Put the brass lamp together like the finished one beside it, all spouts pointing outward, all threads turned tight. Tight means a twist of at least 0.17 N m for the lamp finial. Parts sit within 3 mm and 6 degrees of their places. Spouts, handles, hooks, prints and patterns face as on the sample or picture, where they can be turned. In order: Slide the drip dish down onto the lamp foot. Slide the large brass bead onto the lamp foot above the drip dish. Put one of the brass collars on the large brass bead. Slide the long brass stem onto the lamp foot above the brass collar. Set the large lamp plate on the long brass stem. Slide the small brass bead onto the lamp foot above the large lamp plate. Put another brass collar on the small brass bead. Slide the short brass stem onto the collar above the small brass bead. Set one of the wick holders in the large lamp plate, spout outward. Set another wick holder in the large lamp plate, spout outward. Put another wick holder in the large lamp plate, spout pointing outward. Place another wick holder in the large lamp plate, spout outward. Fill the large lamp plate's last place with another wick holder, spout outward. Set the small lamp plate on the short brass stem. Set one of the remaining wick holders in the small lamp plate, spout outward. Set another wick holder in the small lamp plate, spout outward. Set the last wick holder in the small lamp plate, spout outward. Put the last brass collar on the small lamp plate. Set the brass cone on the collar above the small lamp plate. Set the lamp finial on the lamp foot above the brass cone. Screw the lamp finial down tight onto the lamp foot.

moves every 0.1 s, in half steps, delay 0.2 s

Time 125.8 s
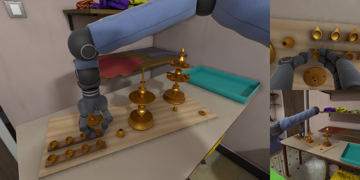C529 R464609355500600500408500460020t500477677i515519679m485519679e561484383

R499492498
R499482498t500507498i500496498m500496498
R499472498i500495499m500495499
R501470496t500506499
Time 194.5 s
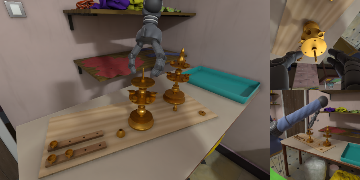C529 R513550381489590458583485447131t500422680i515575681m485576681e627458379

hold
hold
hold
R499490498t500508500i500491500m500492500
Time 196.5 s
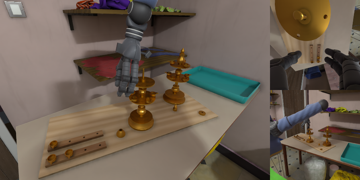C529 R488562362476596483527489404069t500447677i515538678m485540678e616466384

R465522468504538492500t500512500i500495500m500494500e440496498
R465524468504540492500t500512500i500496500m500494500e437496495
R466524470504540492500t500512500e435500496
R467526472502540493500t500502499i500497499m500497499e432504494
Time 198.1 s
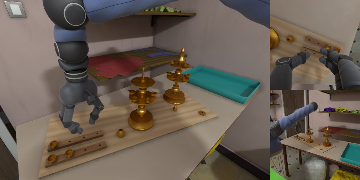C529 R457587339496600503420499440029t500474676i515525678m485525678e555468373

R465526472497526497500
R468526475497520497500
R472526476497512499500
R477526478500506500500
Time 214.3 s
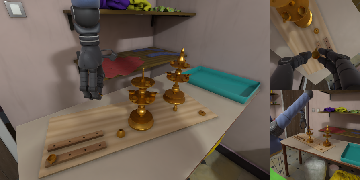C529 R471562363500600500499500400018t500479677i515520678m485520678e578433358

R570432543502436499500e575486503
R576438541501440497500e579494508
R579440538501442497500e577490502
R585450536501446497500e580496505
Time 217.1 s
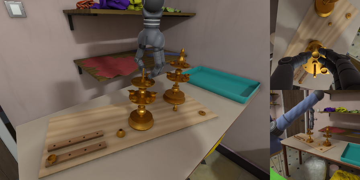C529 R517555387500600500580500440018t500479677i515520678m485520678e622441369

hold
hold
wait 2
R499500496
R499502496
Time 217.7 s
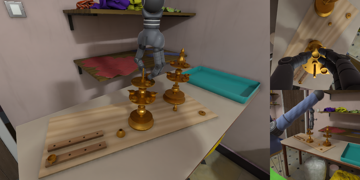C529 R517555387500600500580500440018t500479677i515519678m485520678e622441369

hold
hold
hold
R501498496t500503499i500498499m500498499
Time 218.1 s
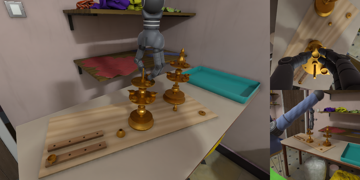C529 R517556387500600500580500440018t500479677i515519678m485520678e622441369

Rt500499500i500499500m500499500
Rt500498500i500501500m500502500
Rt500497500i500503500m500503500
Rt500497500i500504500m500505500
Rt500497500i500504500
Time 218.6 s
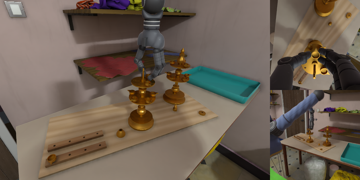C529 R518556387500600500580500440022t500477677i515521678m485521678e622442369

Rm500503500
Rm500502500
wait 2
R499482498
R499466496
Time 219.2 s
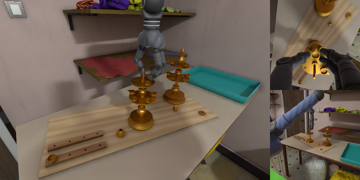C529 R518556387500600500580500440029t500474677i515525678m485525678e622442369

R498452488500502500500
R495444479500506500500
R480440456502520499500e488474479
R464446434502534499500e474474480
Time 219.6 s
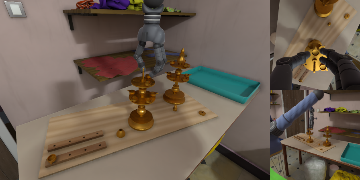C529 R517548386500600500580500439029t500474677i515525678m485525678e623438366

R446474426500544500500e456488495
R434508428498550501500e438506509
R428536441498554501500e426522520
R427550450498556501500e422532526
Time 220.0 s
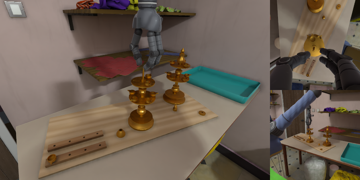C529 R508540372500600501560501420029t500474677i515525678m485525678e614434364

R424554455498560501500m500499500e418538527
R424552455501562502500e417540523
R421546450501564502500e417538517
R417536447499566503500e414536509
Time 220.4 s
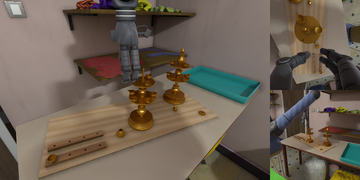C529 R492552362501600500520500402029t500474677i515525678m485525678e595441368

R418528442499568503500e413534506
R419526440501568502500e411536502
R422530441501566502500e411540500
R422538443500564500500e412544497
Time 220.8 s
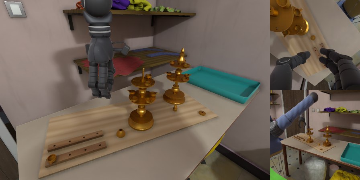C529 R473560351501600500470500405029t500474677i515525678m485525678e575447369

R426546446499562503500e416550496
R428554447499562503500e418536485
R431558450501558502500e419526476
R434560451501554502500e421540481
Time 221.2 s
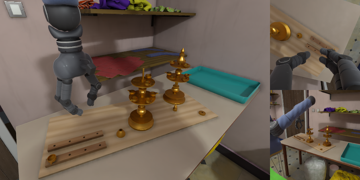C529 R454571338501600500425500434029t500474677i515525678m485525678e555455366

R437568454501550502500e425560491
R439572460501544502500e427566492
R445572464501532502500e435564491
R452568466501522502500e444560490
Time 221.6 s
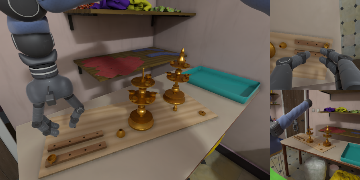C529 R442584330501600500407501463029t500474677i515525678m485525678e537466362

R465560474e457550494
R479548484e471538497
R493528492e487522500
R497508499501500502500
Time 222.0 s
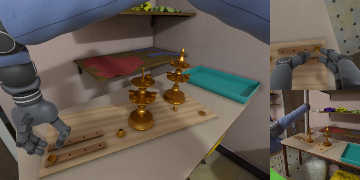C529 R432599324501600500403501477029t500474677i515525678m485525678e527476360

hold
hold
R501518497500502500500
R501536496
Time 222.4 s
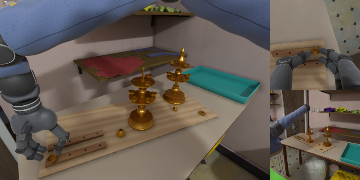C529 R432601324500600500403500477029t500474677i515525678m485525678e527477360

R499538496500502500500
R499524498
R501512497
hold
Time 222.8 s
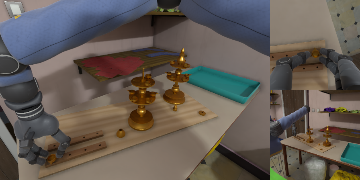C529 R431608324500600500402500478029t500474677i515525678m485525678e525482361

hold
hold
Rm500501500
R499500498
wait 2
Rt500505500i500495500m500495500
hold
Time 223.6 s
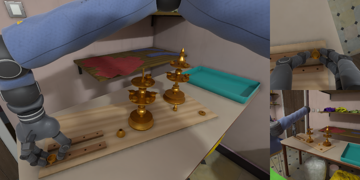C529 R432609324500600500402500478029t500474677i515525678m485525678e525482361

Rt500505500i500495500m500495500
Rt500505500i500495500m500495500
Rt500505500i500495500m500495500
Rt500501500i500499500m500499500
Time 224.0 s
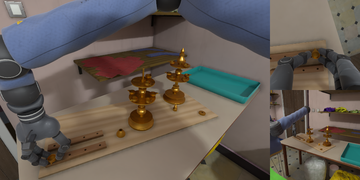C529 R432609324501600500402501478020t500478677i515520678m485520678e525482361

Rt500504498i500498499m500498499
Rt500506497i500496498m500497498
R499496498
R499484498t500506498i500495498m500496498
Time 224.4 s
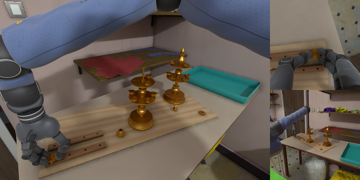C529 R432609324501600500402500478017t500479676i515518678m485519678e525482361

R499472498m500496499e506484498
R501468496t500504499i500496499m500497499e505480496
R501474496
Rt500505499
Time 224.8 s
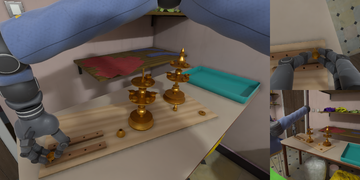C529 R432604324500600500402500478016t500480676i515518678m485518678e526479361

Rm500496499
Ri500495498
hold
R505484502500496500500
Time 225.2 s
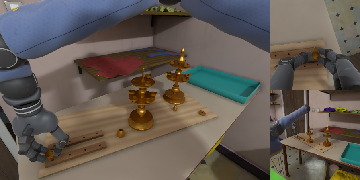C529 R432603324500600500402500478016t500480677i515518678m485518678e526478361

R514460510500488500500t500506498
R530446523500470500500
R548444538500442500500e555442512
R557448546500422500500e563436509
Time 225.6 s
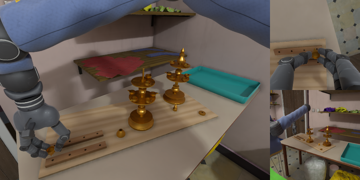C529 R435596327500600500406500467016t500480677i515518678m485518678e531473362

R556454544499416498500e560442506
R551460541499416498500e554448502
R546460539502416499500e551448499
R544460533502416499500e547448494
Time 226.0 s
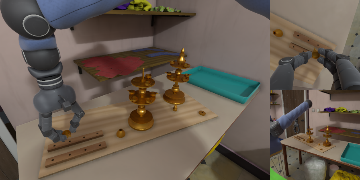C529 R447587337500600500442500419016t500480677i515518678m485518678e545459363

R542460534501416497500e545450490
R539460533499416498500e542452487
R537460532500416500500e544454486
R538460529502416499500e541454483
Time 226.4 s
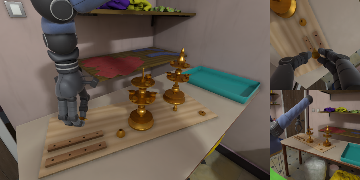C529 R457578344500600500502500400016t500480677i515518678m485518678e556447361

R537460527502418499500e538456482
R535458528499418498500e538456480
R536462530499416498500e537458478
R537464532502416499500e537460478
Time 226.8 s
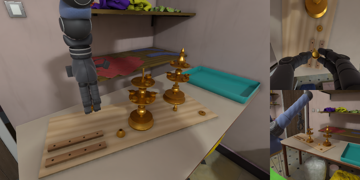C529 R465570351500600500561500421016t500480677i515518678m485518678e566436357

R537464532502416499500e539462478
R539462531500416500500e538462476
R539464533500416500500e536462475
R541462532501416497500e535464473
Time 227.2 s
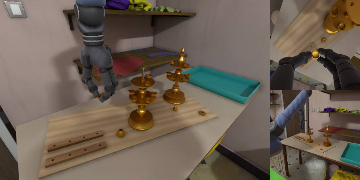C529 R473563359500600500596500473016t500480677i515518678m485518678e575427351

R541462532501416497500e532466472
R540460535500416500500e534464469
R543456538500416500500e534462465
R545452537500418500500e533464461
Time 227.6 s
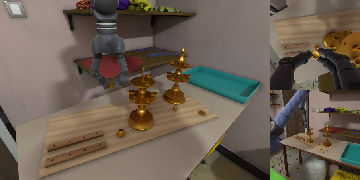C529 R483555366500600500593500536016t500480677i515518678m485518678e583418344

R545446537502416499500
R548440540502422499500e537470468
R553436541501432497500e550486491
R550452539499452498500e550504516
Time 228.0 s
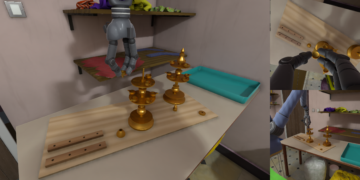C529 R493544375499600500555500584016t500480677i515518678m485518678e592410335

R542480534e541518532
R525498523501496497500e524520532
R509502507e506512517
Re498504505
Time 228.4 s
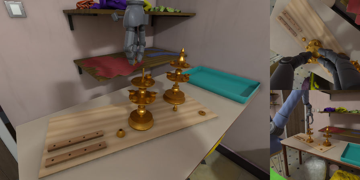C529 R503538383499600500535501594016t500480677i515518678m485518678e602412339

hold
R501496496500500500500
R497510492e502516523
R493534481e505540551
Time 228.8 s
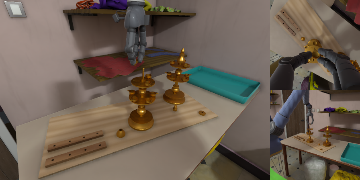C529 R503538383500600500535500594016t500480677i515518678m485518678e602412340

R491550476500502500500e505554568
R494554483e505556568
R497544491t500505498i500496499m500498500e503550556
R497532492t500504498i500497499e502540542
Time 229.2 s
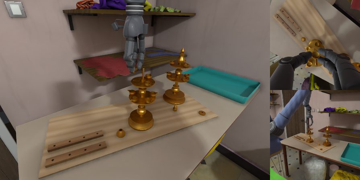C529 R502548380500600500536500593016t500480677i515518678m485518678e604421351

R500520494e503532531
R501510496m500497499e503526527
R499506498e505526526
R499504498e504524524
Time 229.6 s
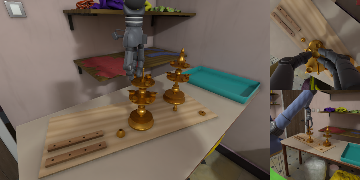C529 R502554379500600500536500593017t500480676i515519678m485519678e605428358

R501504496e502520518
R499500496
hold
hold
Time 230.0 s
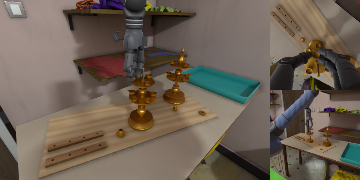C529 R501555379500600500536500593017t500480676i515519678m485519678e605431361

hold
hold
hold
R499496496
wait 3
Re502512512
R501500496500498500500e505522520
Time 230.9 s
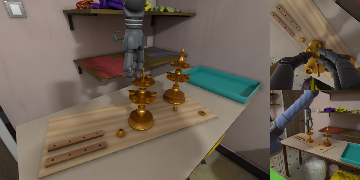C529 R501555379500600500536500593017t500480676i515519678m485519678e605431361

R499502492500486500500e505524521
R499502490500476500500e503516514
R499500490500484500500
R499498492500494500500
